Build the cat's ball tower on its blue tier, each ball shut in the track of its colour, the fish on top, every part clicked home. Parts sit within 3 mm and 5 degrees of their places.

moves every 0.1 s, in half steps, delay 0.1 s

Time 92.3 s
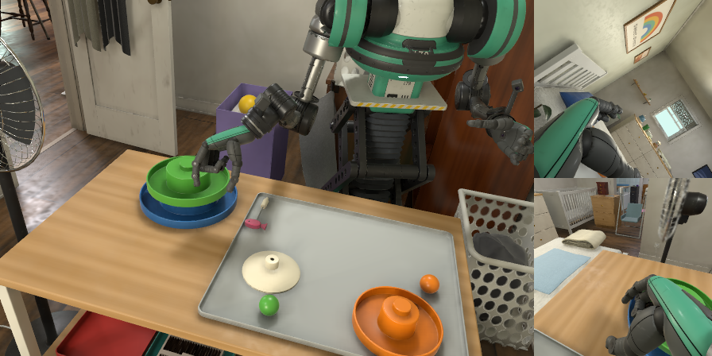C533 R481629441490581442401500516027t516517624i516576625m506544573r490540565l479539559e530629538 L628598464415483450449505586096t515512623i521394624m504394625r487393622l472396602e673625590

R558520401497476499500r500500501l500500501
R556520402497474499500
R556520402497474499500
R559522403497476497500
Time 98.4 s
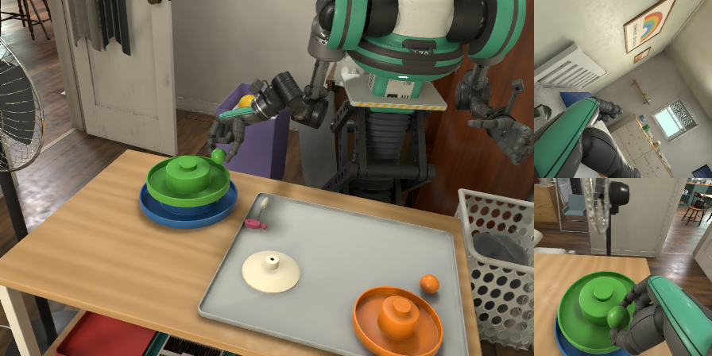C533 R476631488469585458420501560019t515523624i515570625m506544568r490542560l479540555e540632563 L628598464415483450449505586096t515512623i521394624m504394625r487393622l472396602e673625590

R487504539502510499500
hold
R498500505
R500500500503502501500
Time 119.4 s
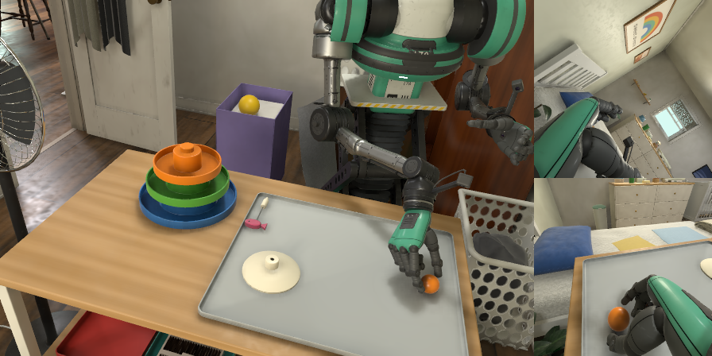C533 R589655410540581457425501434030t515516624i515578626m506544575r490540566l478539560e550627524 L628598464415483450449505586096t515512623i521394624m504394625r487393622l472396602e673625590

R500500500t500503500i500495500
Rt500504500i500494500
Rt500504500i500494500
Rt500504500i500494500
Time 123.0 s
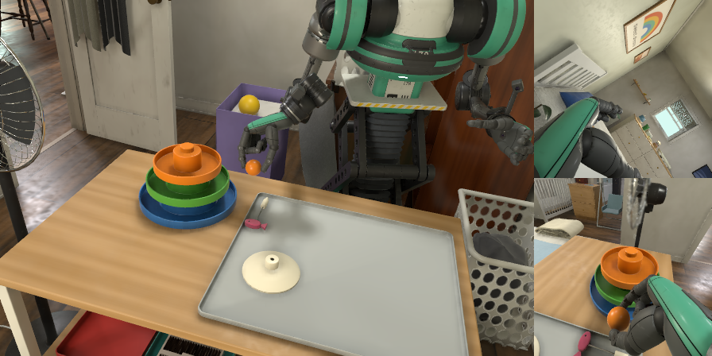C533 R494628475483585451407502536020t515521624i515569626m506544567r490541561l479540555e530631563 L628598464415483450449505586096t515512623i521394624m504394625r487393622l472396602e673625590

R412464558503532503500e493500490
R412474558503530503500
R417482554503528501500
R430488545503524501500
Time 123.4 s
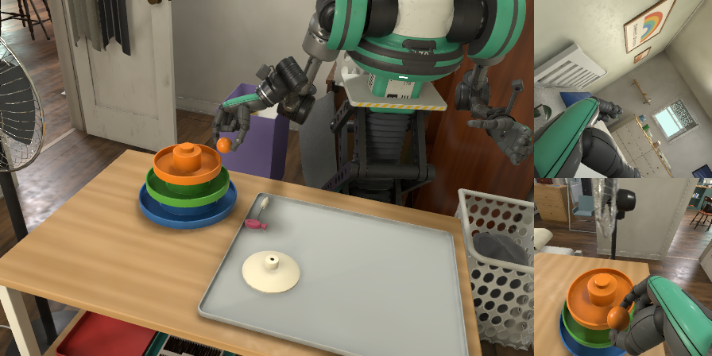C533 R476623486473586457416501554020t515521624i515569626m506544567r490541561l479540555e528631562 L628598464415483450449505586096t515512623i521394624m504394625r487393622l472396602e673625590

R450492534503518501500e509504485
R470496520503512501500e518506483
hold
R496498502
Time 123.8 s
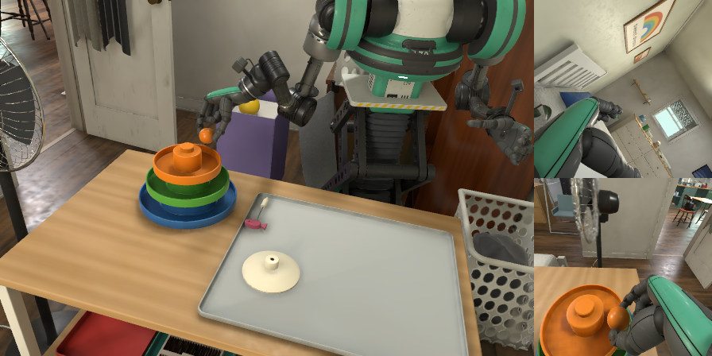C533 R469622491469586460421500562020t515521624i515569626m506544567r490541561l479540555e530631559 L628598464415483450449505586096t515512623i521394624m504394625r487393622l472396602e673625590

hold
hold
R495516494
R492534486
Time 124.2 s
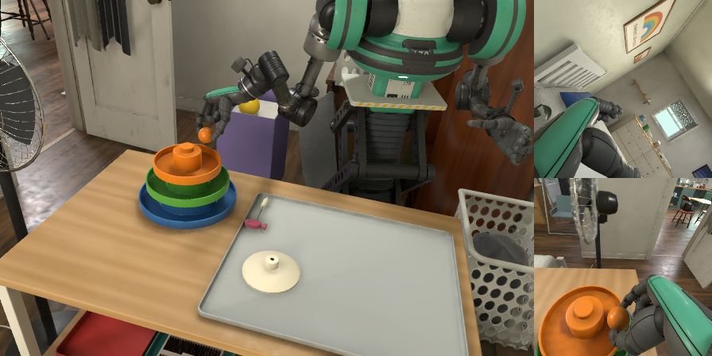C533 R468623491469586461421500562020t515521624i515569626m506544567r490541561l479540555e530631559 L628598464415483450449505586096t515512623i521394624m504394625r487393622l472396602e673625590

R492546488
R495544494
R499536498
R500524500
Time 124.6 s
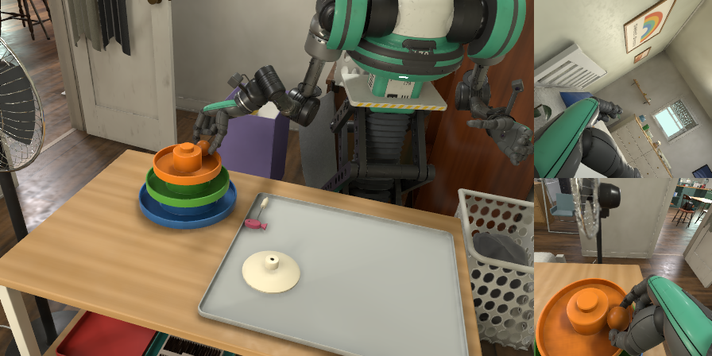C533 R467631489469587461421500562020t515521624i515569626m506544567r490541561l479540555e533632562 L628598464415483450449505586096t515512623i521394624m504394625r487393622l472396602e673625590

R501512502
hold
R500502500
hold
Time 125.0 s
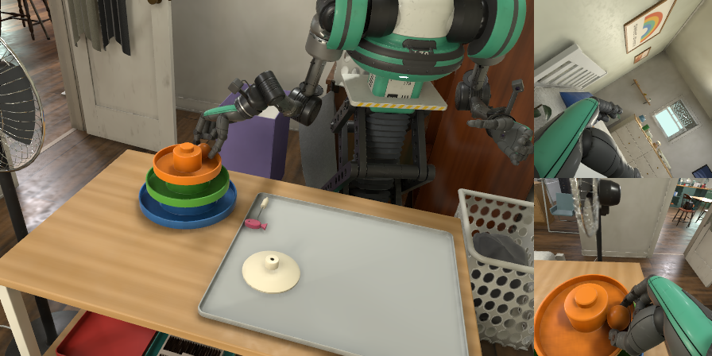C533 R467633490469586461421500562020t515521624i515569625m506544567r490541561l479540555e533632563 L628598464415483450449505586096t515512623i521394624m504394625r487393622l472396602e673625590

hold
hold
Ri500497499
Rt500501500i500499500
Rt500499500i500501500
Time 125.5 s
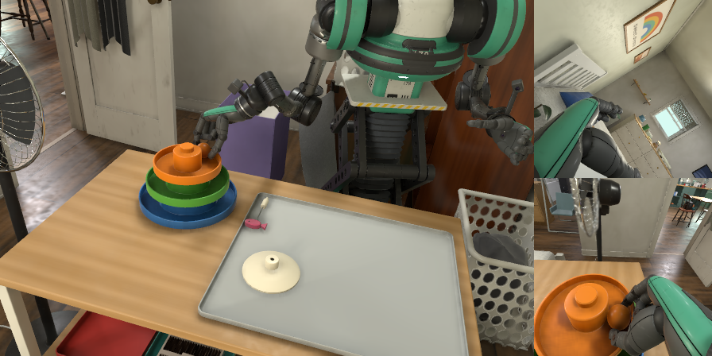C533 R467633490469586461421500562019t515522624i515569625m506544567r490541561l479540555e534632563 L628598464415483450449505586096t515512623i521394624m504394625r487393622l472396602e673625590

Rt500498500i500501500
Rt500498500i500502500
Rt500497500i500503500
Rt500497500i500504500
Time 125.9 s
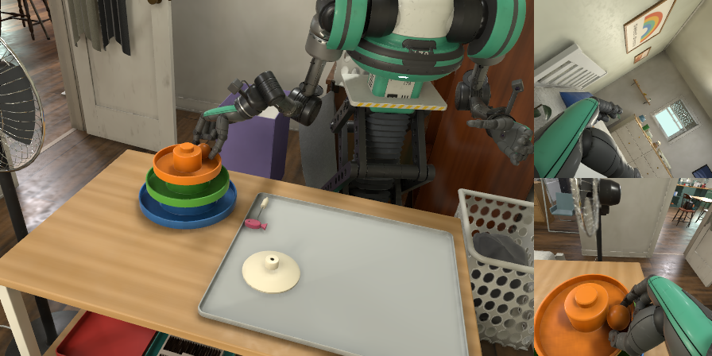C533 R467633489469586461421500562023t515520624i515571626m506544567r490541561l479540555e533632563 L628598464415483450449505586096t515512623i521394624m504394625r487393622l472396602e673625590

Rt500499500i500504500m500499503r500500502l500500502
Rm500499505r500499503l500499503
Rm500500505r500498503
R500496500t500498500i500502500r500499503l500499503
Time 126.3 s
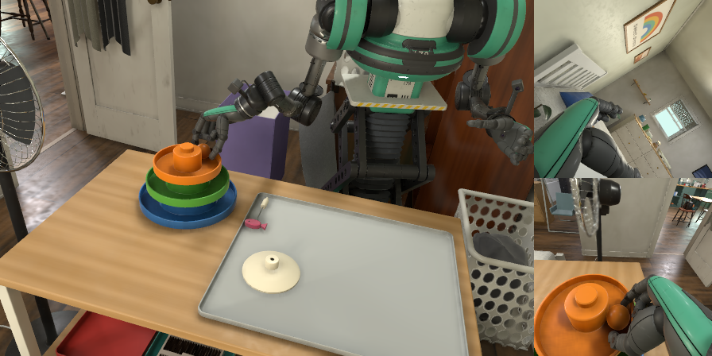C533 R467633489469586461421500562026t515518624i515575626m506543572r490540563l479540558e533632563 L628598464415483450449505586096t515512623i521394624m504394625r487393622l472396602e673625590

R502478504i500502500m500500502
R504456505i500502500
R509434505r500500501
R513424499500496500500e468494468
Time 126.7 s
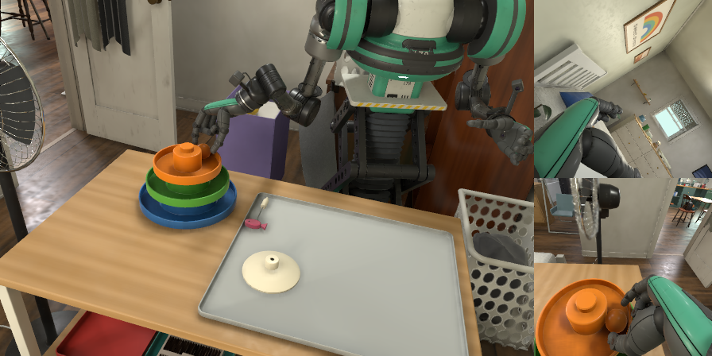C533 R468625490469586460421500562029t514517624i515577626m506543574r490540566l478539560e531631560 L628598464415483450449505586096t515512623i521394624m504394625r487393622l472396602e673625590

R526438470500486500500e474496462
R542462439500476500500e503500448
R551484415497468499500e517504446
R555494404497466499500e512500455
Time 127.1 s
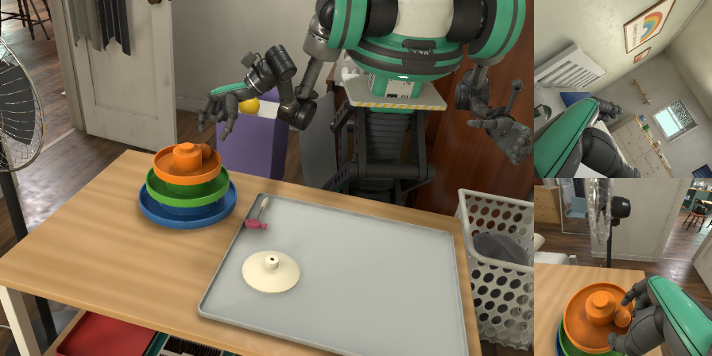C533 R476616480475586456413500550029t515516624i515577626m506543574r490540566l478539560e530631550 L628598464415483450449505586096t515512623i521394624m504394625r487393622l472396602e673625590

R554502403497464499500e502498462
R554504403498464501500e501494464
R553512403497464499500e503496468
R553518403497466499500
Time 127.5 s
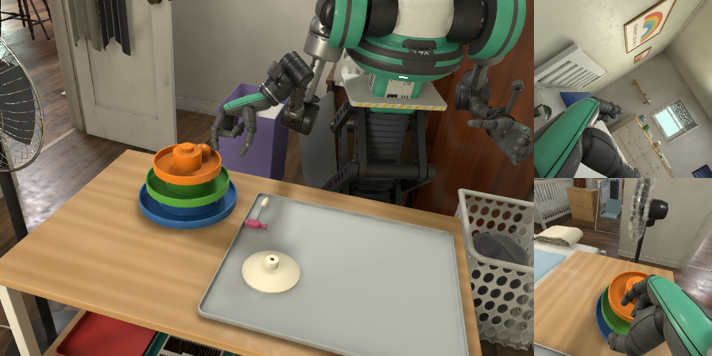C533 R487617460486586451404500527029t515516624i515577626m506543574r490540566l478539560e530630542 L628598464415483450449505586096t515512623i521394624m504394625r487393622l472396602e673625590

R553530405497466499500
R552538408497466499500
R550546411497466499500
R549552414496468500500
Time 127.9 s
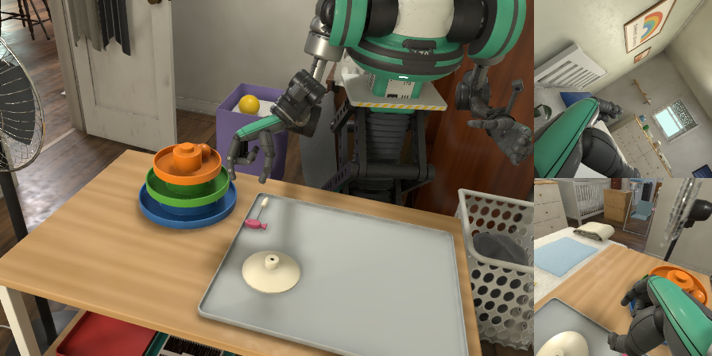C533 R498624441498586448400501505029t515516624i515577626m506543574r490540566l478539560e532630537 L628598464415483450449505586096t515512623i521394624m504394625r487393622l472396602e673625590

R548558417496468500500
R547562419497470499500
R538566430497478499500e492494486
R529568443497484499500e486494489
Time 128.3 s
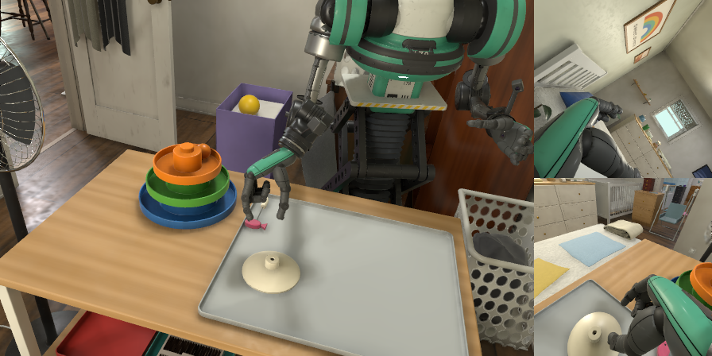C533 R507636425508585448401501485029t515516624i515577626m506543574r490540566l478539560e532629533 L628598464415483450449505586096t515512623i521394624m504394625r487393622l472396602e673625590

R514560463
R506546480
R503524492
hold
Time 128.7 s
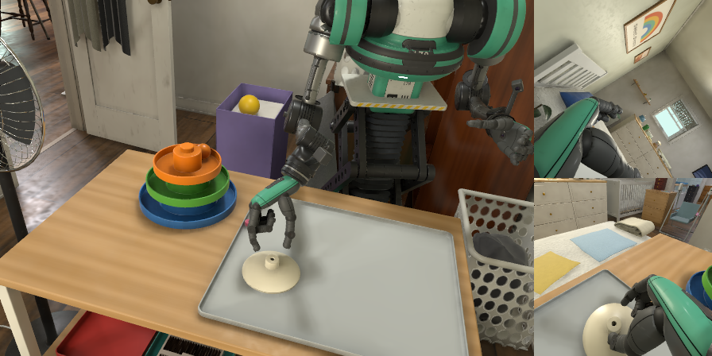C533 R509645419510584448402501482029t515516624i515577626m506543574r490540566l478539560e532628532 L628598464415483450449505586096t515512623i521394624m504394625r487393622l472396602e673625590

hold
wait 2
R501508497
R502516495
R503522492
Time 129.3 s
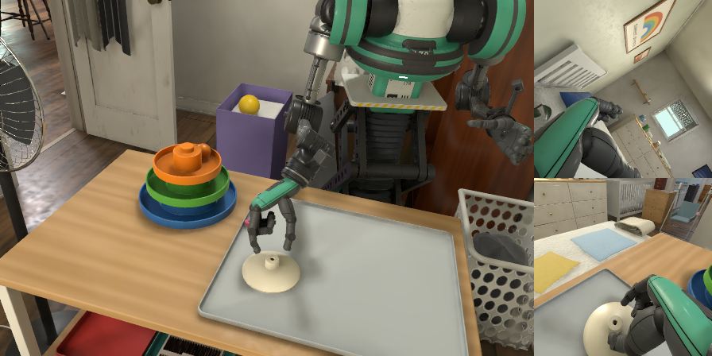C533 R509647419510584447402501482029t515516624i515577626m506543574r490540566l478539560e532628532 L628598464415483450449505586096t515512623i521394624m504394625r487393622l472396602e673625590

R502526495t500503500i500497500
R501526497t500505500i500495500
R501522497i500495500
R501512497t500504500i500495500
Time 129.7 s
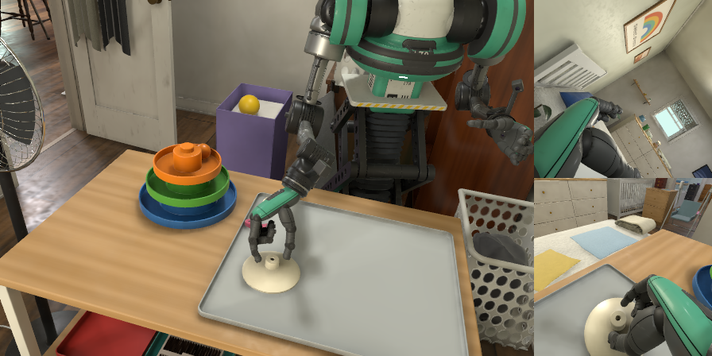C533 R510652418511584447402501482024t515520624i515574626m506543574r490540566l478539560e533628532 L628598464415483450449505586096t515512623i521394624m504394625r487393622l472396602e673625590

Rt500504500i500495500
R500500500t500504500i500494500
Rt500504500i500494500
Rt500504500i500494500
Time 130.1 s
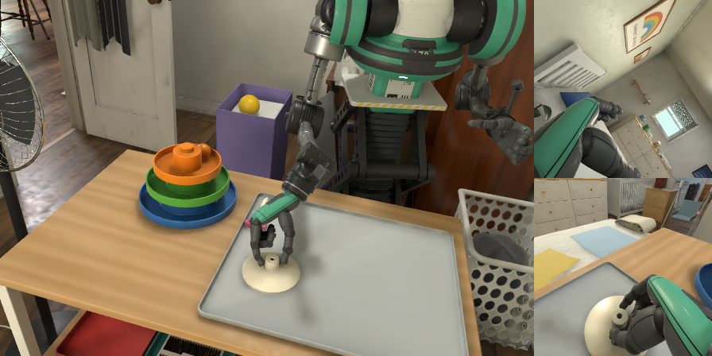C533 R510653418510584447402501482016t515524624i515568626m506543574r490540566l478539560e533628532 L628598464415483450449505586096t515512623i521394624m504394625r487393622l472396602e673625590

Rt500504500i500494500
Rt500503499i500496499
Rt501510497i502489496m500500498r500500498l501500498
Rt502518495i503482494m500500497r500500497
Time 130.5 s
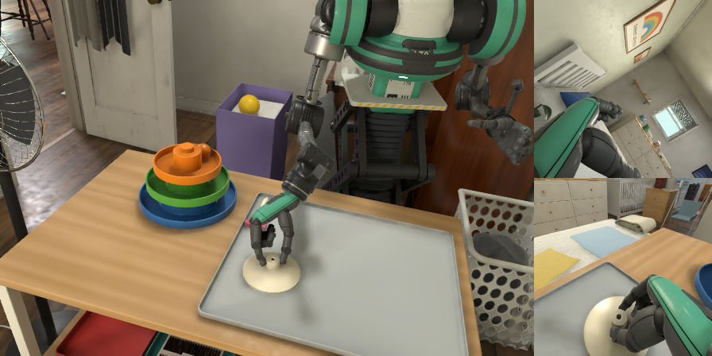C533 R510653418510584447402501482013t515526624i515565626m506543574r490540566l478539560e533628532 L628598464415483450449505586096t515512623i521394624m504394625r487393622l472396602e673625590

Rt502520494i503481493m500500497r500500497l501500497
Rt502520494m500500497r500500497
Rt502520494i503481493m500500497r500500497l501500497
Rm500500497r500500497
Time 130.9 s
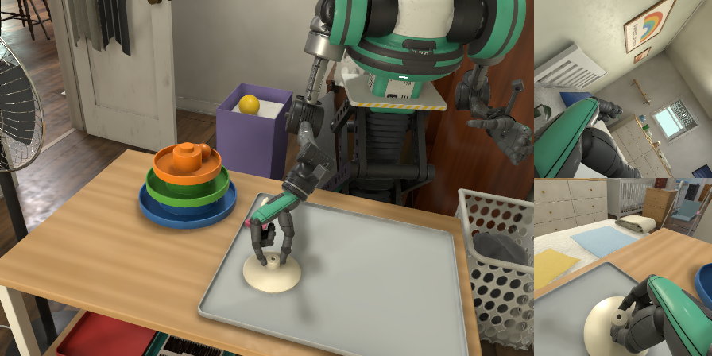C533 R510653418510584447402501482011t515527624i515563625m507543570r490540562l479539556e533628532 L628598464415483450449505586096t515512623i521394624m504394625r487393622l472396602e673625590

R500488500m500500497r500500497l500500498
R500468500m500500497r500501497l500500498
R495438504
R490414511500502500500m500500497r500501498l500501498
